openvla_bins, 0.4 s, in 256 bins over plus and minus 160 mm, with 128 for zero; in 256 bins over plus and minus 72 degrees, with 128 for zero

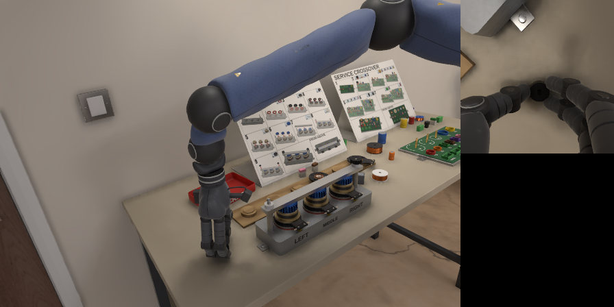R -19 224 746, 12 91 40, -24 42 -88, 18, tips 0 -21 176, 15 20 178, -15 20 177. Base. Camera 1382, -11 -91 -40

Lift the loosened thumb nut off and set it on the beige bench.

127 119 124 128 130 128 42 128 116 131 128 139 131 128 138 130 128 128 128
